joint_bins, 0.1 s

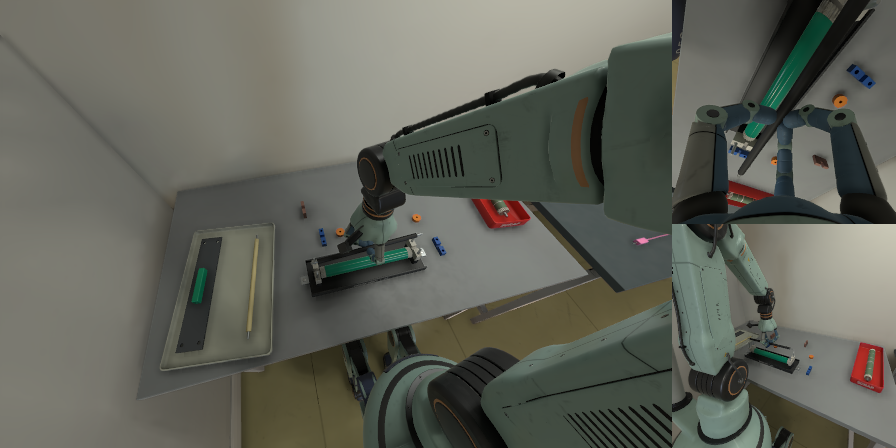R joints -11 -10 132 -2 46 9, 284 57 110, 1 1 -100, 100 4 1, 6, tips 0 -18 132, 6 4 133, -6 5 132. Torso joints 153. Base. Head -14 56. Camera 51 192 591, 54 -14 -83, -24 -97 0

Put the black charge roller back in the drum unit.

129 134 131 128 119 130 0 128 128 128 128 128 128 128 128 128 128 128 128 128 128 128
